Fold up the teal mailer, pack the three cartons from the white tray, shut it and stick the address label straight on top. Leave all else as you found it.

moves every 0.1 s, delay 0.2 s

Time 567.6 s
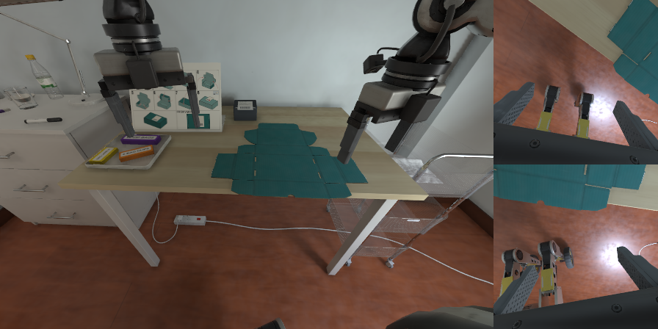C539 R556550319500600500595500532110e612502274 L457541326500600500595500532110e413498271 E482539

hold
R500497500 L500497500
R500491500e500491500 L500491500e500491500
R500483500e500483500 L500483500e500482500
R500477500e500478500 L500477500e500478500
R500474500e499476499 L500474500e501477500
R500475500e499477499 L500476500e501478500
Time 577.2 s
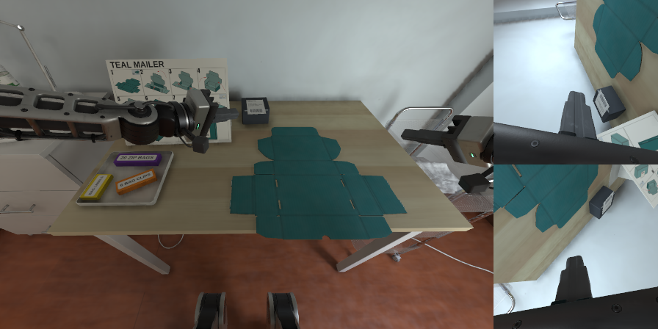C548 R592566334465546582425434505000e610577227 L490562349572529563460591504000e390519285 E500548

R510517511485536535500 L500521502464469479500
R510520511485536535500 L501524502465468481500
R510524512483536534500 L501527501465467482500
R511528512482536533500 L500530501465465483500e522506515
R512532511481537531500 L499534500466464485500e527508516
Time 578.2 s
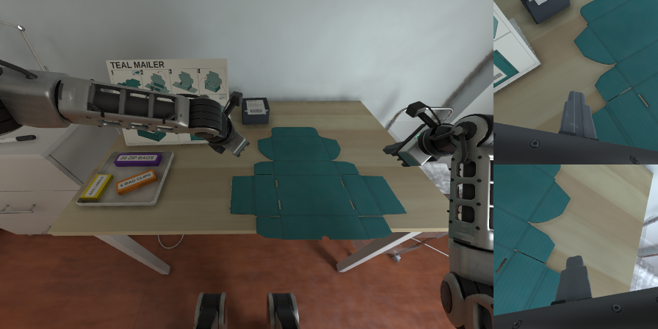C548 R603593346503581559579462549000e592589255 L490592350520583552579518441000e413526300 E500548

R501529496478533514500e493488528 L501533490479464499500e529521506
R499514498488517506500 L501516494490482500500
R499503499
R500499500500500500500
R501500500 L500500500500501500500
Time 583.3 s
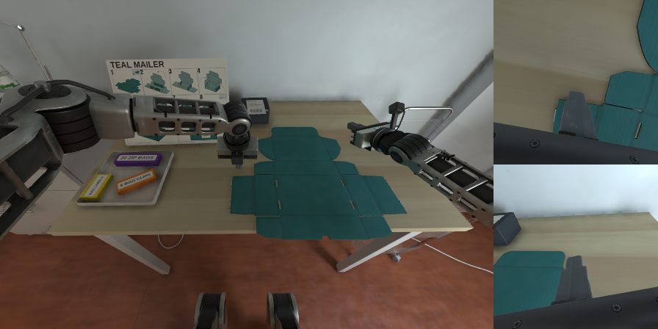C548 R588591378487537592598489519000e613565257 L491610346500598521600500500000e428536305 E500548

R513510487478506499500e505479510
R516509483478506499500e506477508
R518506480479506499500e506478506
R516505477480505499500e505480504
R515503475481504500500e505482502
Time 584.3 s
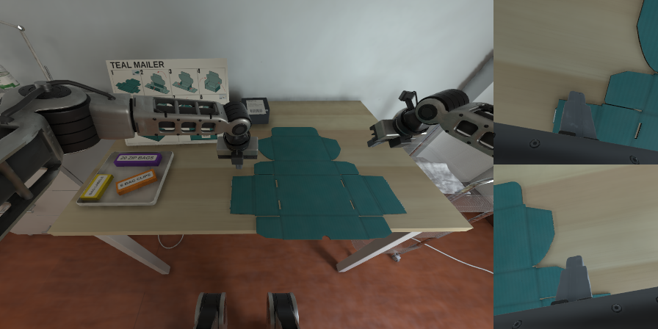C548 R601597359501590544600497504000e618545265 L491610346500598521600500500000e428536305 E500548

R506497481490502501500e502491500
R505496483491501501500e502493498
R504497487493501501500e501495500
R502498491495501501500e501496499
R502498493497501501500
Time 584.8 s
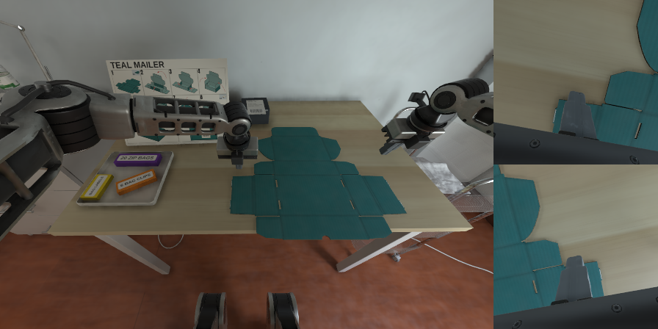C548 R604595348501597525600499501000e619540264 L491610346500598521600500500000e428537305 E500548

R501499496498501500500
R500500499499500500500
hold
hold
R500529500
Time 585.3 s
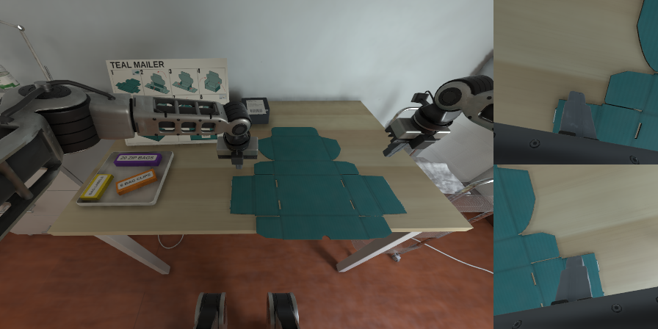C548 R605595346500598521600500500000e620538264 L491610346500598521600500500000e428536305 E500548

R500553500 L500500501500499499500
R500541500 L500500501
R500514500
hold
hold
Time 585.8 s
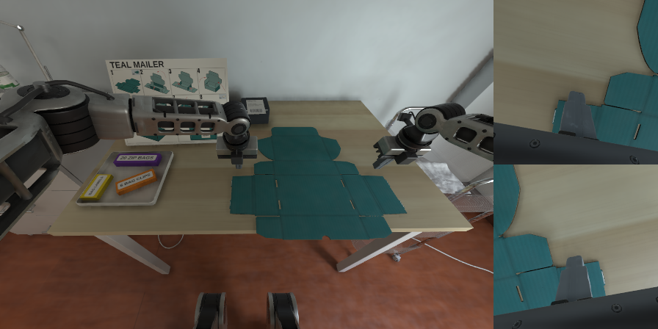C548 R605610346500598521600500500000e618543265 L490610346500598521600499500000e428537304 E500548

R499512501 L499512501
R499522501 L498523501500501501500
R499521500 L499522500
R499512497500501500500 L500513497
R501505485 L501505488500501500500
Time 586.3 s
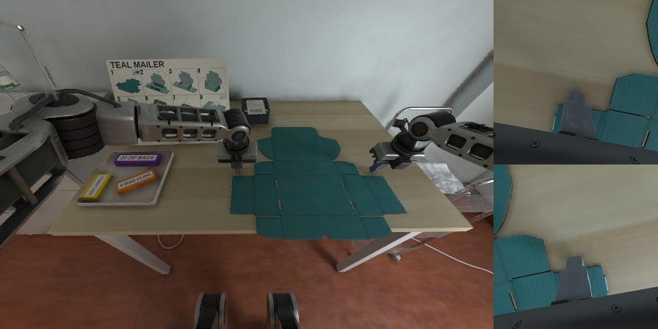C548 R605616346500598521600500500000e618545266 L490616346500598521600500500000e428539304 E500548

R502502474500502500500 L502502479
R503502467 L503502472499502500500
R503501466499502500500 L503502471499503500500e493497499
R503501465499502500500 L502501472e496495500
R502501467499502500500 L502502474500502500500e495499499
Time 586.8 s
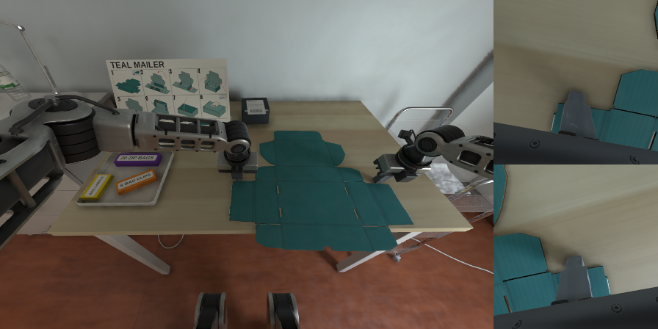C548 R605618335501598521600500497000e621544258 L491618338501598521600500497000e427541304 E500548

R501501476 L501501481
R500501485 L500502488
R500501493 L500502495
R500501497
hold
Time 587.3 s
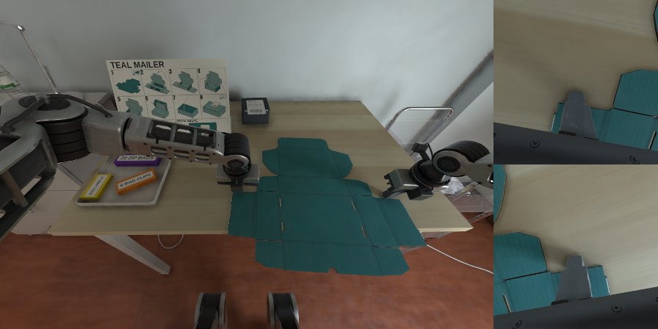C548 R606618323501598521600500495000e625538247 L492618329501598522600500495000e424540303 E500548

hold
R499483501500499500500 L508487494499503500540
R499467504502498501500 L518475489499507500540
R497468512506493503500 L534478484501513500540
R494480519509487505500 L546492476502519500540e535495506
R494489523511485506500 L553498473502522499538
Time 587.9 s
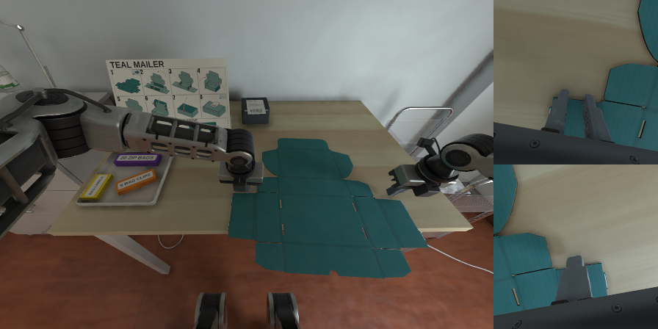C548 R606611323501598522600500496000e626536245 L495612326502598521599500490037e426538304 E500548

R493494523511485506500 L554498472502522499500
R493498522511485505500 L554499471501522499500
R493498522512485505500 L554499472501522499500
R492498522512485506500 L554499472502522498500e544501493
R492497522512484506500 L551501472502521498500
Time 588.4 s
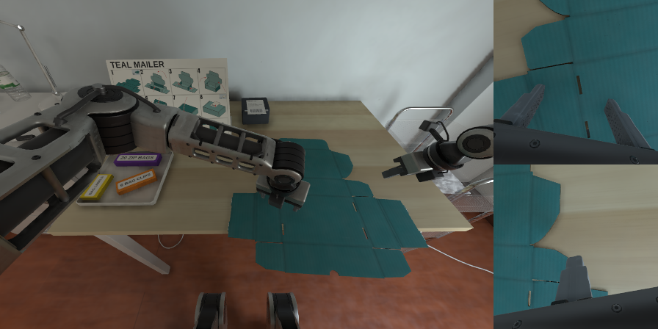C548 R602604334483591538597508524000e626536245 L523610312511597521588500452084e447538306 E500548

R493497521511484505500 L540510478501516499500
R493498520511485505500 L527519485501511499500
R492497521512485506500 L513520493
R492497520512484506500e493512517 L504516498501502500500
R492497520511484505500e491513519 L500509501506500500500
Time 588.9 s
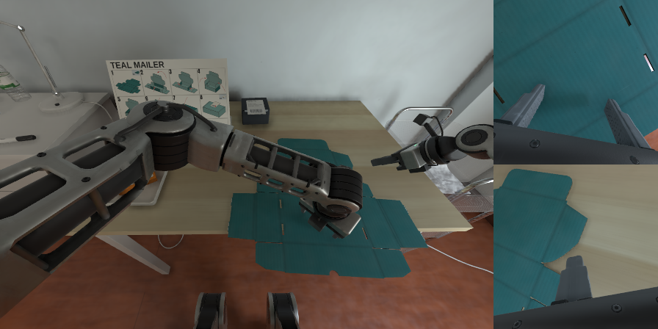C548 R598603346461579548585510552000e624540250 L547614299520596518567500426084e467542301 E500548

R492497521512485505500e489516521 L499505500512500500500e505503498
R492499523511485505500 L499505500514500500500e506509496
R490496526511485505500 L499505501515500500500e504514495
R485494531508489504500 L499505501515500500500e504516494
R483494535505494502500 L499504501514500501500e505517493
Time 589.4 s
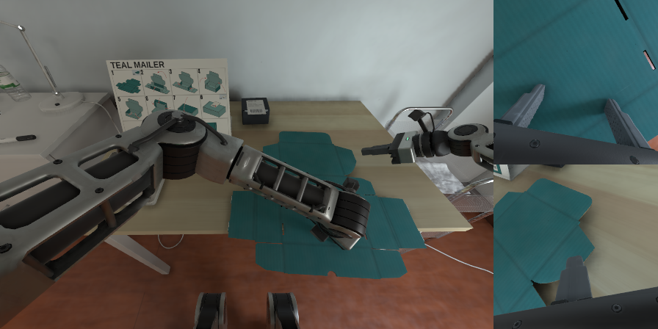C548 R594602358439563548565504576000e619549262 L548617298521592533566511426084e470544299 E500548

R482494538 L499504501514500501500e506517492
R481495536 L499504501514500500500e505516492
R480497522500500500500 L499504502509500500500e503511494
R481499508
R482501502
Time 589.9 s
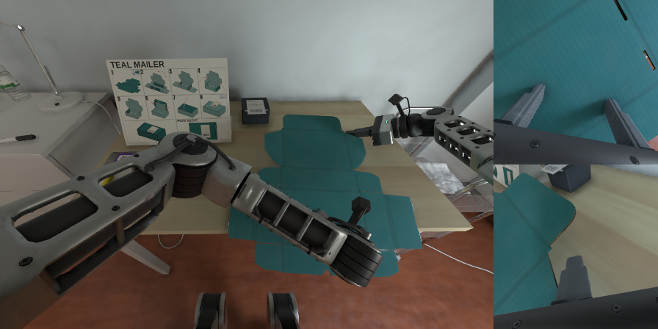C548 R584598376431556546555500583000e603552283 L548616298521580557566531432084e474552295 E500548

R482502501 L499505502498500501500
R489501501 L499506503492500501500e492507502
R497500501 L499507503485500501500
L499508503481500501500
L499509503481500500500
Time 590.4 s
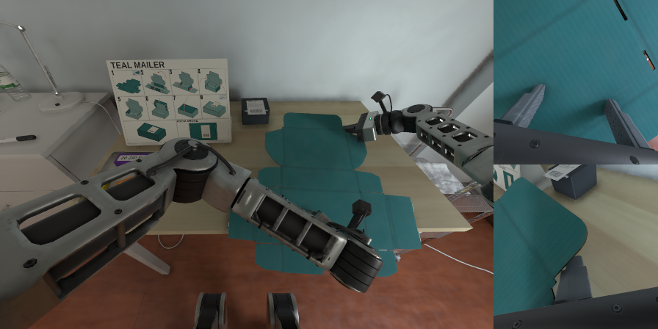C548 R575598378431556546555500583000e602553283 L548616298521581555566530431084e473554295 E500548

L499510502482500497500
R499497498500499501500 L499511502484499494500
R498477486502495503500 L500511503495495491500
R498455472503491505500 L501511504506490489500
R499449460503489507500e531483469 L502511505511488489500
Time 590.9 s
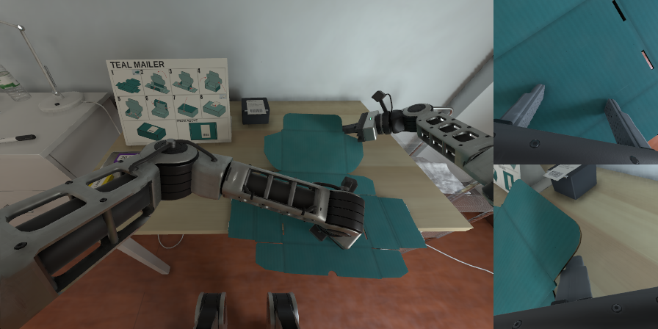C548 R575597378430556545555500584000e603553283 L548616298524593527566504425084e465556298 E500548

R498453454503488507500 L501512505511487488500
R497459449502487506500 L501512506511486488500
R496465445501487504500 L501512506511486489500
R496473442500489502500 L501513506511486489500
R496480439500491501500 L501513506510487489500
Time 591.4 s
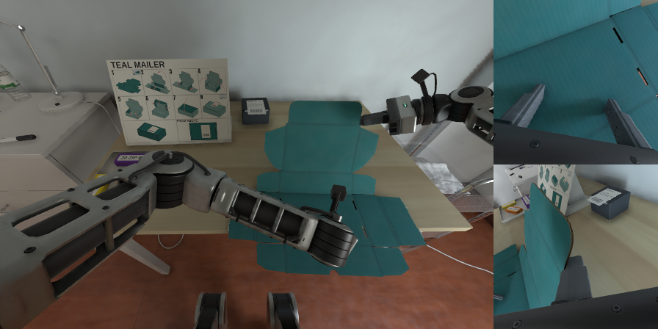C548 R574572356418546533537500593000e618545266 L549616300536579550578504438084e462562296 E500548

R496488438500493501500 L500513505506490493500
R497495438500496501500
R496502437
R496509438e498458450
R497516442e493467457
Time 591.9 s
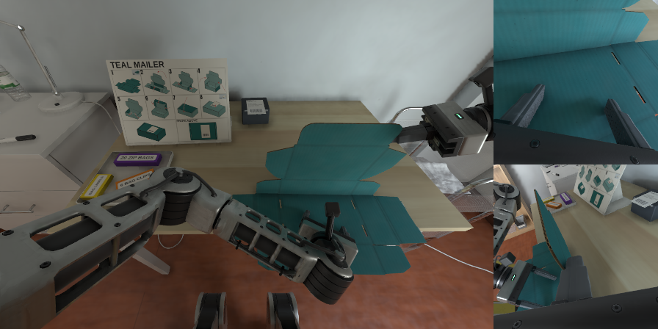C548 R571563322413544522524500597000e627531239 L551615301538562568587500451084e464567292 E500548

R498520448e492480463 Le500500500
R498522457499499500500e493490471
R498520467e495495480
R499513481
R500503498
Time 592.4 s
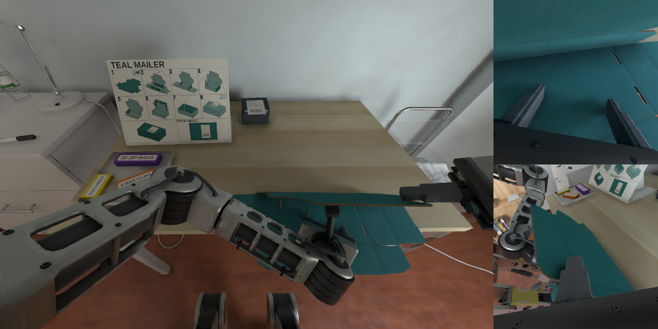C548 R569571292413544522524500597000e625515216 L551616302538562569587500452084e465567292 E500548

R502488524e505514511
R504477546
R505476557
R505481560
R504488562
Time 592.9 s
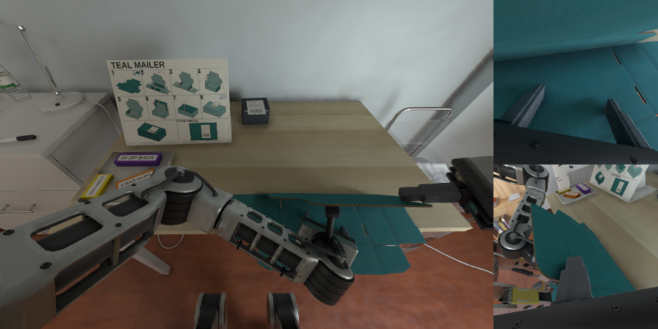C548 R570569297413544521524500597000e626519219 L551616301538562569588500452084e465567292 E500548

R504496563
R504503564500502500500
R506509563500504500500
R512515560500507500500
R520520555500508500500
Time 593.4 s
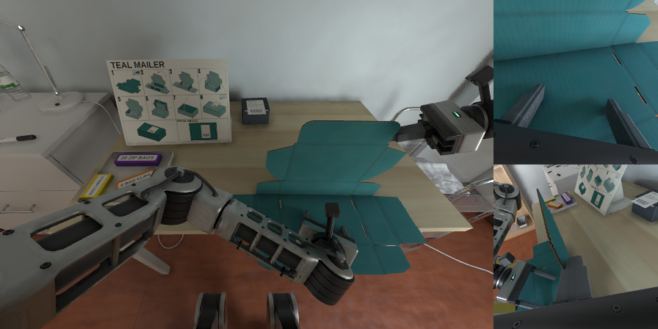C548 R572563330413544521524500597000e626534247 L551616301538562569588500452084e465567292 E500548

R536521542501508500500
R550521528501506499500
R556522512500504498500e487503521
R552525499499502496500e489501516
R534537483497501492500e502503495
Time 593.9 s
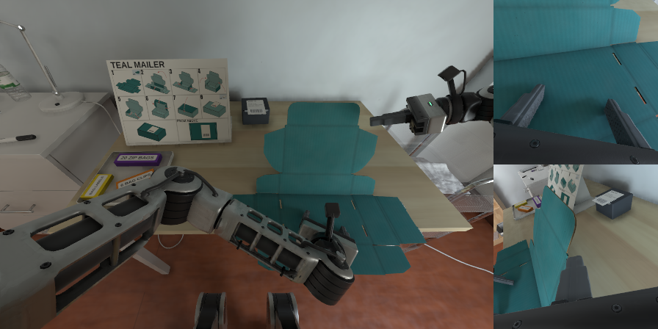C548 R587572355416544531535500594000e617543268 L551616301538562569588500452084e465567292 E500548

R514550470495499488500e514503475
R505556463495498485500
R503556462495498485500
R502556462494497485500
R502553464494497486500
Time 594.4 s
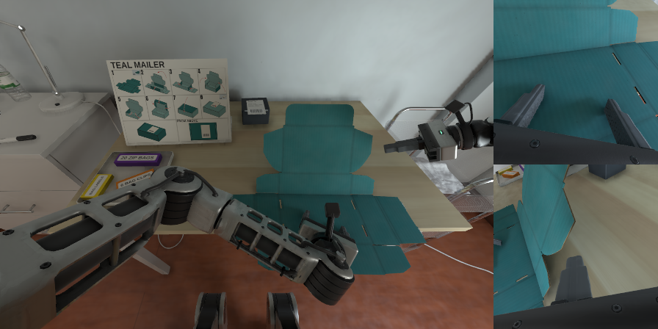C548 R601593345424559528535500594000e619545264 L551616301538562569587500452084e465567292 E500548

R501534477496498491500
hold
R501502500
hold
R500501501500500500500
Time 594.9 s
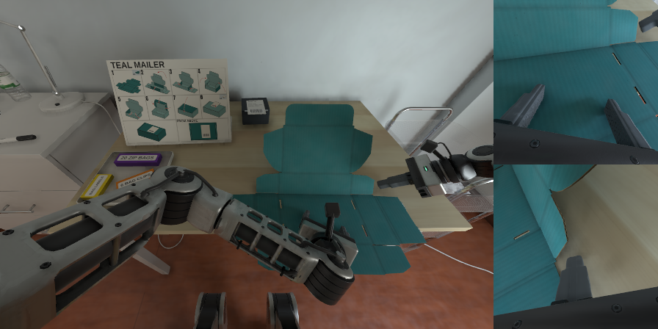C548 R602614330436574521532500595000e623545254 L551616301538562569587500452084e465567292 E500548

R500501501
R494502502500501500500
R482503504500502499500
R476502499498505496500
R481496485495513491500
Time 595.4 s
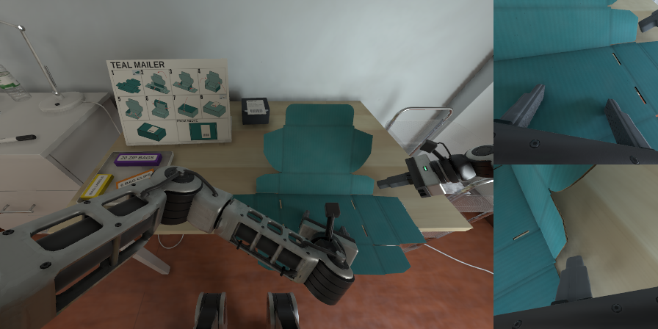C548 R601614331437574522532500595000e623545254 L551616301538562569588500452084e465567292 E500548

R483491475493519489500
R486491476493523489500
R489494481492525490500
R490495485491526491500
R489495487491526492500
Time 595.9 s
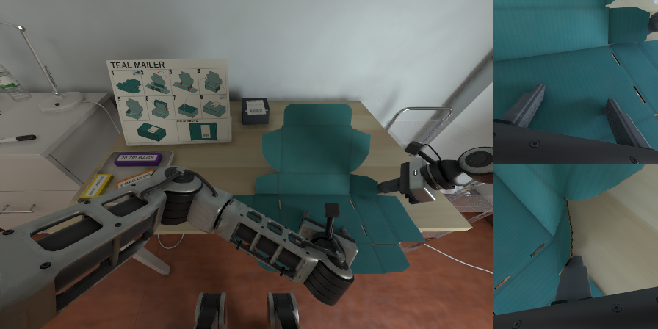C548 R592611323457585529556500583000e627535242 L551616302538562569587500452084e465567292 E500548

R486496490491527493500
R483498493490527494500
R480499496490527496500
R477501498490528497500
R473504501491528498500e490518535
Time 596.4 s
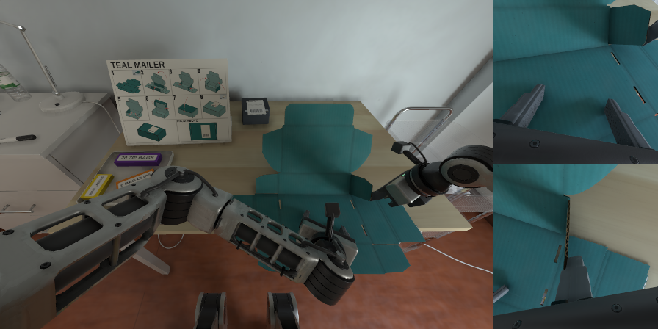C548 R584608316485595528589500546000e627534242 L551616302538562569588500452084e465567292 E500548

R470510507493525498500e486520540
R472517516496518499500
R478519518498511500500
R489512510499505501500
R496499498 L496509502494498503500
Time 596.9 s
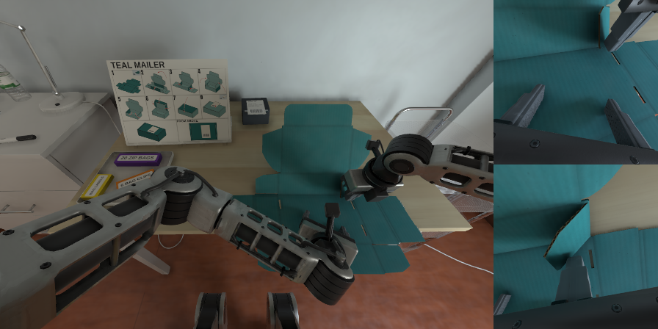C548 R570612319501598518600499502000e621544260 L551616301538562569588500452084e465567292 E500548

R498485483 L495501504489494505500
R499477473501497500500 L492495506483490507500
R502477470502489500500 L485494507478486507500
R506482472503482501500 L478498507475484506500
R509487474505477501500 L476501507473483506500e492499503
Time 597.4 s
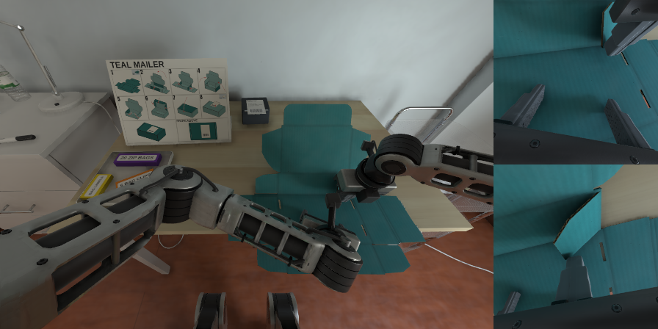C548 R566609314500598518600500499000e621544259 L548615302529573562591499459084e465566292 E500548

R511493473507475502500 L476501507473483507500
R513502470509477505500 L477500506474483507500
R514510466512480507500 L481502504478485506500
R515517460514483508500e495457442 L490508502487492503500
R513518452515485510500e488458450 L497513501495498501500
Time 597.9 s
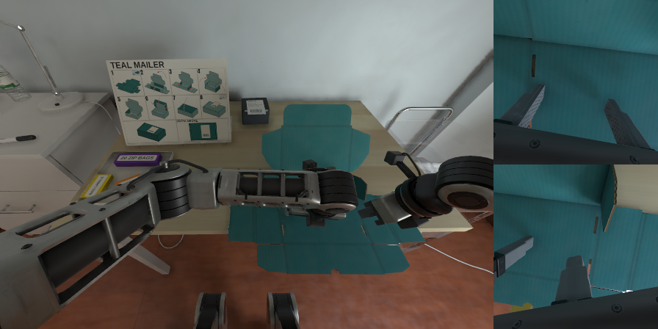C548 R571604299488595527592501539000e627530235 L536614306504597524600498491084e462566293 E500548

R504512443516486511500 L500515500498500500500
R495508443516487510500 L500513500499500500500
R485512456513490509500
R480517471509493508500
R484516485505496505500e502520491
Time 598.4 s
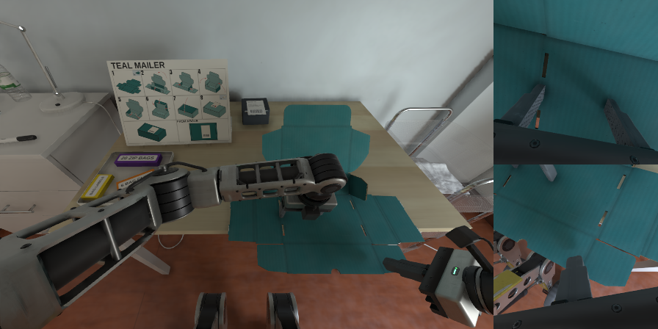C548 R576611271462581545577500564000e622509211 L534618307500599511600500498083e463567293 E500548

R491513495502498502500e503516500
R494512501
R495511502500500501500
R496510502 L500513500500500500500
R496510501
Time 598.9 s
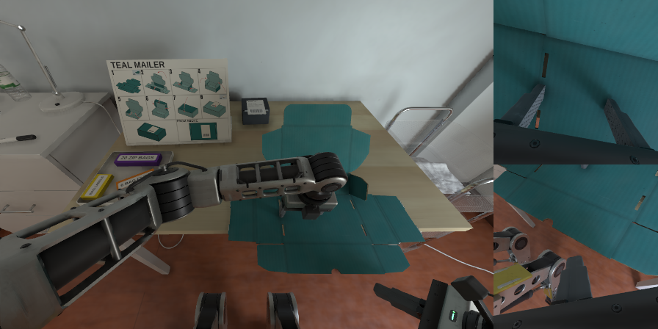C548 R568618263453572550572499569000e622519206 L534617307500599510600500498083e462567293 E500548

R494510501500499502500e505510510
R495510502e510506528
R497511502500500500500e510505531
R498511502e507507526
R498502509e503503516
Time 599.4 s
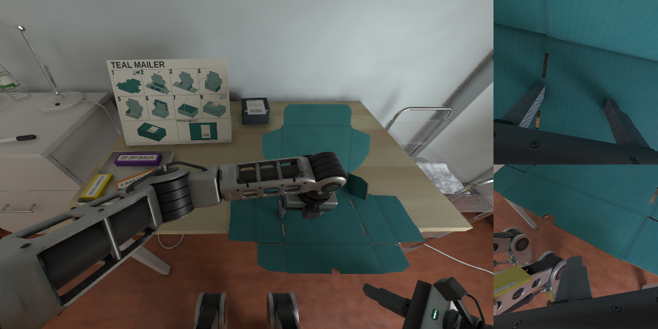C548 R565623264451571550572501570000e624525210 L534617307500599510600500498083e462567293 E500548

R500490519e501494504
R501479520e498487494 Le499504498
R501472515e495481487 Le498504498
R501470518501501500500e495479491
R500472525
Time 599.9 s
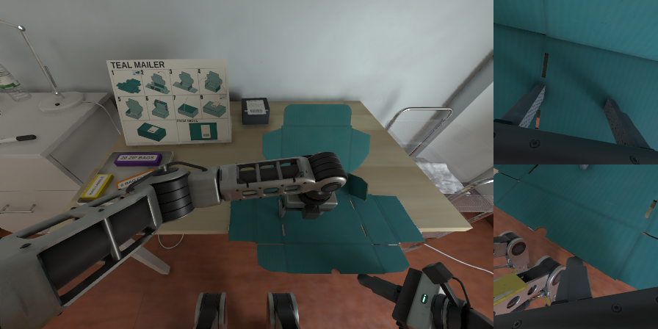C548 R565621270451571550572500569000e626524216 L534617307500599510600500498083e462567293 E500548

R500478532
R500487536
R500498538
R501506538
R501508527
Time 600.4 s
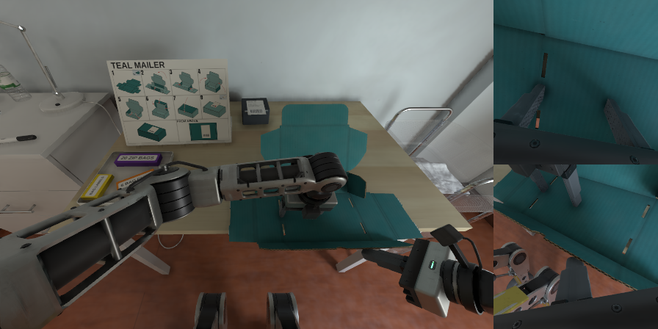C548 R565608281451572550572500569000e625514222 L534617307500599511600500499084e463567293 E500548

R502506512
R503500492500500500500
R504494473499498499500
R510495466497492495500
R518499470493483491500e492482475
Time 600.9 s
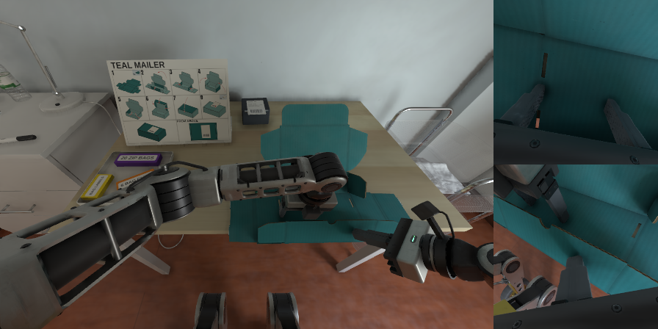C548 R565610289451571551572500570000e627516229 L534617307500599511600500499084e463567293 E500548

R527503477492477490500e494488481
R533506484493474491500
R537507490496473493500
R540509495497473495500
R546509502498474497500
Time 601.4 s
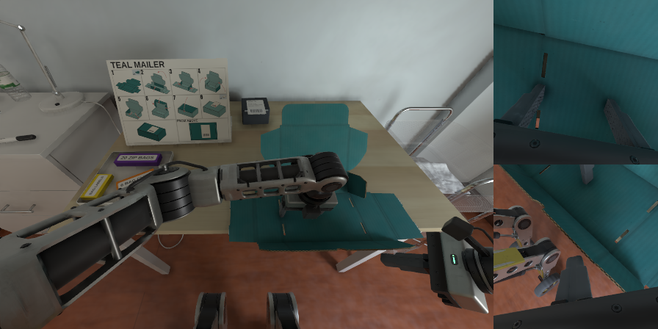C548 R576609275449582527546499589000e624510217 L534617307500599511600500499084e463567293 E500548

R552508510499476499500
R540506511500484500500
R518503506500493500500
hold
hold
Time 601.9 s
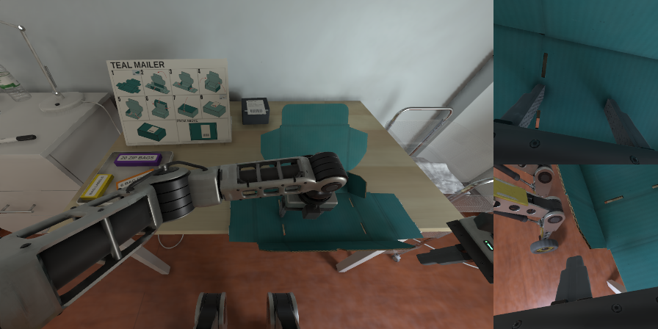C548 R599613277447585502504500600000e626519221 L534617307500599510600500499084e462567293 E500548

hold
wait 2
R501502501
hold
hold
R498501502
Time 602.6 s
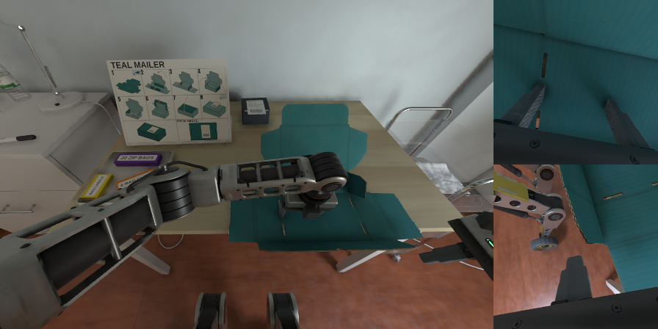C548 R600613277447585502502500600000e626519222 L534617307500599511600500499084e463567293 E500548

R488502508499498499500
R478502516499495498500
R479498525499496491500
R485494532500499484500
R483493534500500479500 L499513499
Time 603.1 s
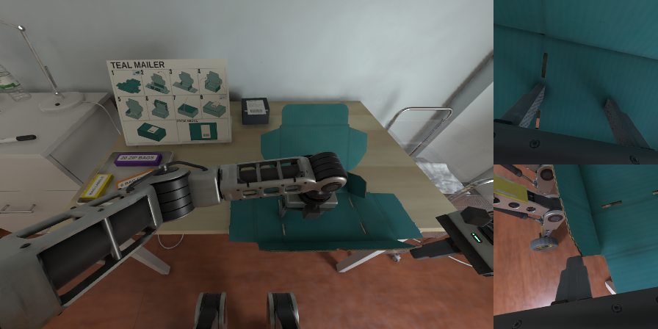C548 R595613281449586499499500600000e627521225 L534617307500599511600500499084e463567293 E500548

R478497531499499476500
R470500522499499477500
R464503513500500481500
R462506503500500486500
R464508497500500490500
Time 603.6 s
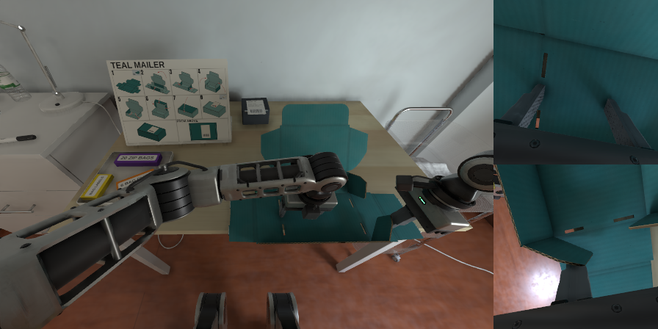C548 R586609297484599500498500600000e628531238 L534617307500599510600500498084e463567293 E500548

R468512487
R474516481500500498500
R486512486
R495503498
R498490514499500501500
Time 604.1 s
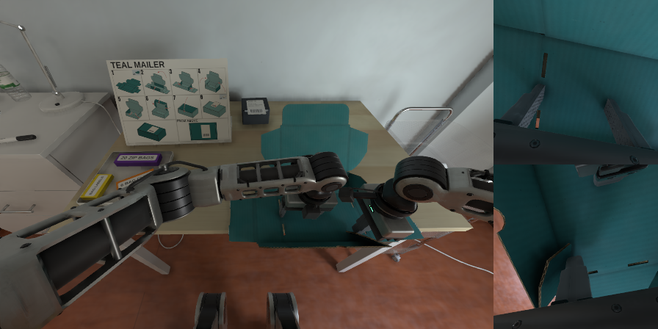C548 R568614293500600500498500600000e624543251 L534617307500599510600500498084e463567293 E500548

R498478526
R500466528
R505459525
R519459521
R529464516
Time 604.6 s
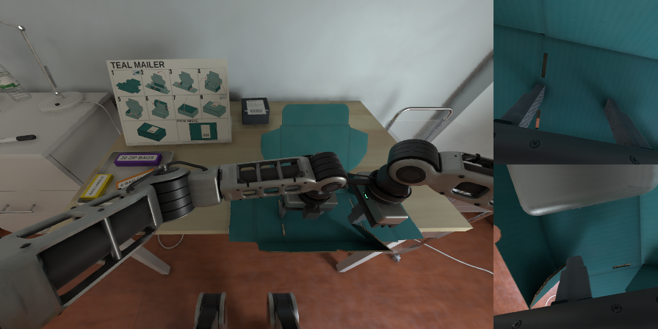C548 R566606300500600500498500600000e622544256 L534617307500599510600500498084e463567293 E500548

R521478509
hold
R501501501
hold
hold
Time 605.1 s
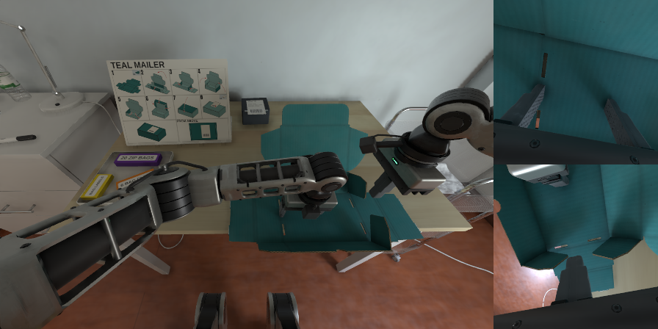C548 R574590307500600500498500600000e624539255 L534617307500599510600500498084e463567293 E500548

R505505502501500500540
R509510503501500500540
R511512503501501500540
R510511503502501500540
R506507502501500500540
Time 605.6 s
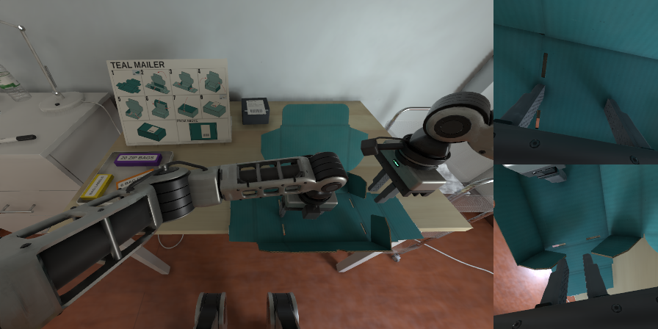C548 R576592307500600501498499600037e624539253 L534617307500599510600500498084e463567293 E500548

R502503501500500500535
hold
R500501501
R500505501
R500509501
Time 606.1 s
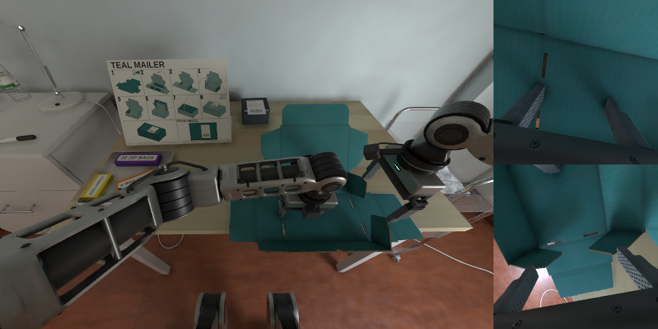C548 R579595308500600502499498600110e625538251 L534617307500599510600500498084e463567293 E500548

R501511501
R501510501
R500508500
hold
R500508499
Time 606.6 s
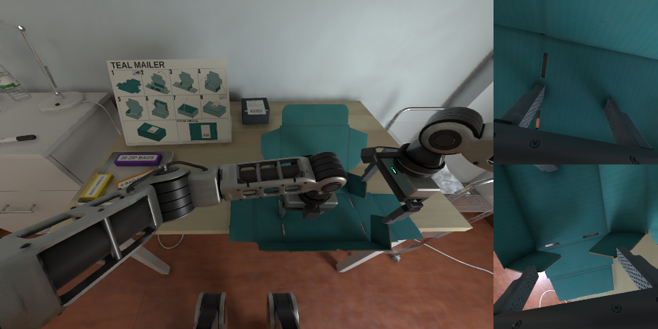C548 R579598309500600503499497600110e625539252 L534617307500599511600500498084e463567293 E500548

hold
R500509499499499500460
R498513498499499500460
R497516498498500501460
R496517498498500501460e499500504
R496518498498500500466e499502504
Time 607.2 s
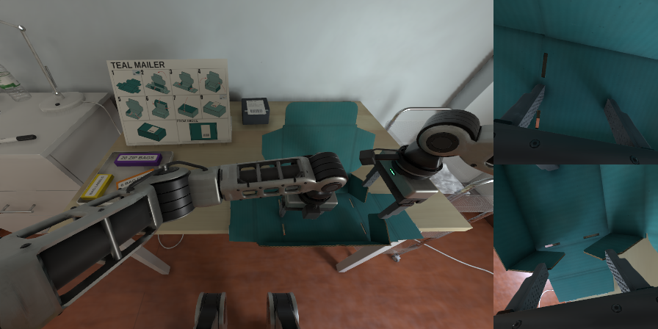C548 R579599308501600503499497600068e625539252 L534617307500599511600500498084e463567293 E500548

R496516498498500500500
R496516497
R498516497
hold
hold
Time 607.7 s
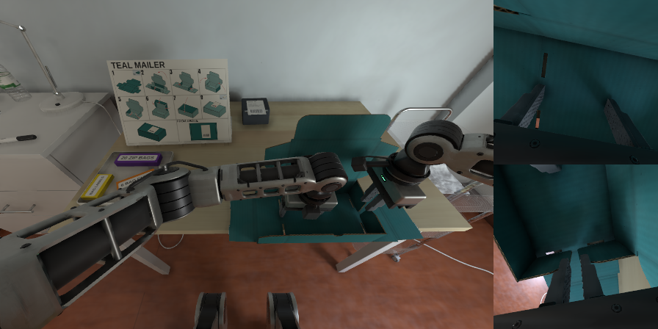C548 R577604308501600502499498600015e624540253 L534617308500599511600500498084e463567293 E500548

L495502500501504499460
L490492502504509498460
L483489507509516496460
L478491509512523494460
L476495509512525494476
